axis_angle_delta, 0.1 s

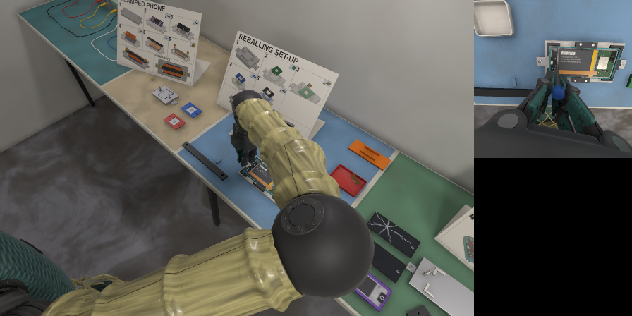R 718 -333 97, -1 0 -100, -54 -84 0, 8. Base. Camera 218 -550 856, 52 26 -81, 44 -90 -1

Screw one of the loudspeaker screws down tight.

position: 0.3 0.4 0.0; rotation: 0.00 0.00 -1.00 9.5; gripper: 0.7
base: 0.0 0.0 0.0
